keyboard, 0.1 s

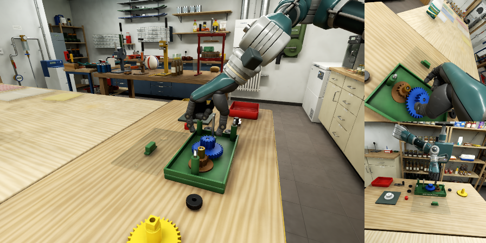R 55 190 419, 0 100 -1, -95 0 33, 32, tips 15 14 124, 15 79 126, 7 44 75, -10 40 66, -22 39 60. Base. Camera 290, 0 37 93, 100 1 0

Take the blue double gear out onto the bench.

> d3 f3 w8 e1
